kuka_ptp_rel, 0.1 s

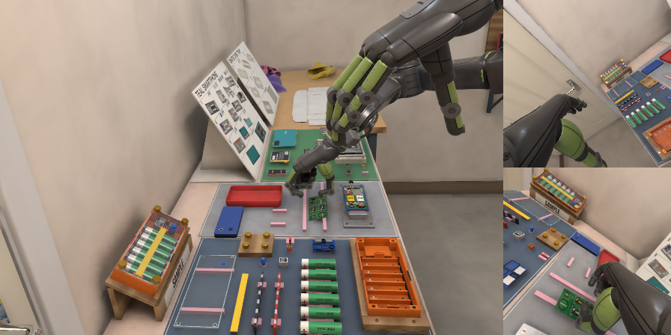R joints 71 50 -82 112 -135 68 -110, 509 -168 880, -1 10 -99, 100 0 -1, 19, tips 16 23 106, 17 71 108, 6 43 74, -10 40 66, -21 39 59. L joints 126 63 -82 111 93 -97 48, 419 274 1214, 0 0 -100, -100 0 0, 96, tips 15 12 123, 21 -106 124, 4 -106 125, -13 -107 122, -28 -104 102. Torso joints 398. Base. Camera 507 700 1368, 14 -90 -42, -99 -12 -7

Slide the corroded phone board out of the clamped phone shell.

R: PTP_REL {A1 -0.83, A2 0.52, A3 -0.34, A4 0.50, A5 -0.99, A6 -0.56, A7 0.51}
R: GRIP(19.8)
